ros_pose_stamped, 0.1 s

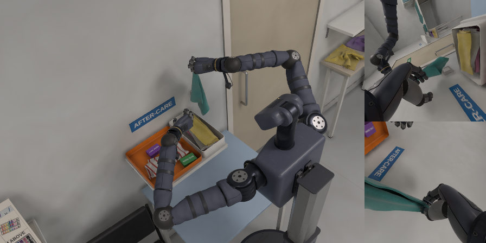R 620 -24 777, 91 -23 -34, 28 96 10, 0, tips 16 42 123, 21 57 125, 4 54 125, -12 51 121, -27 52 110. L 520 173 622, 90 -33 -29, 35 94 2, 36, tips 15 -21 124, 21 -72 125, 4 -72 126, -13 -73 122, -27 -75 109. Base. Camera -460 776 1763, 60 -37 -71, -63 -77 -13
right_pose: {position: {x: 0.6201, y: -0.0237, z: 0.7770}, orientation: {x: 0.142, y: 0.805, z: -0.041, w: 0.575}}
right_gripper: {position: 0.0000}
right_thumb: {thumb_x: 0.0159, thumb_y: 0.0419, thumb_z: 0.1232}
right_index: {index_x: 0.0206, index_y: 0.0571, index_z: 0.1255}
right_middle: {middle_x: 0.0041, middle_y: 0.0544, middle_z: 0.1254}
right_ring: {ring_x: -0.0124, ring_y: 0.0507, ring_z: 0.1215}
right_little: {little_x: -0.0272, little_y: 0.0523, little_z: 0.1096}
left_pose: {position: {x: 0.5200, y: 0.1726, z: 0.6223}, orientation: {x: 0.149, y: 0.788, z: -0.099, w: 0.589}}
left_gripper: {position: 0.0360}
left_thumb: {thumb_x: 0.0146, thumb_y: -0.0212, thumb_z: 0.1241}
left_index: {index_x: 0.0207, index_y: -0.0722, index_z: 0.1255}
left_middle: {middle_x: 0.0040, middle_y: -0.0722, middle_z: 0.1256}
left_ring: {ring_x: -0.0127, ring_y: -0.0728, ring_z: 0.1218}
left_little: {little_x: -0.0274, little_y: -0.0753, little_z: 0.1092}
base: {forward: 0.0000, left: 0.0000, turn_left: 0.000}

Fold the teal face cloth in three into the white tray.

right_pose: {position: {x: 0.6219, y: -0.0245, z: 0.7770}, orientation: {x: 0.104, y: 0.790, z: -0.025, w: 0.604}}
right_thumb: {thumb_x: 0.0159, thumb_y: 0.0499, thumb_z: 0.1202}
right_index: {index_x: 0.0203, index_y: 0.0502, index_z: 0.1232}
right_middle: {middle_x: 0.0042, middle_y: 0.0518, middle_z: 0.1242}
right_ring: {ring_x: -0.0124, ring_y: 0.0497, ring_z: 0.1215}
right_little: {little_x: -0.0273, little_y: 0.0522, little_z: 0.1096}
left_pose: {position: {x: 0.5144, y: 0.1645, z: 0.6103}, orientation: {x: 0.151, y: 0.785, z: -0.103, w: 0.592}}
left_gripper: {position: 0.0361}
left_thumb: {thumb_x: 0.0148, thumb_y: -0.0216, thumb_z: 0.1242}
left_index: {index_x: 0.0206, index_y: -0.0714, index_z: 0.1254}
left_middle: {middle_x: 0.0041, middle_y: -0.0714, middle_z: 0.1256}
left_ring: {ring_x: -0.0126, ring_y: -0.0733, ring_z: 0.1218}
left_little: {little_x: -0.0275, little_y: -0.0747, little_z: 0.1092}
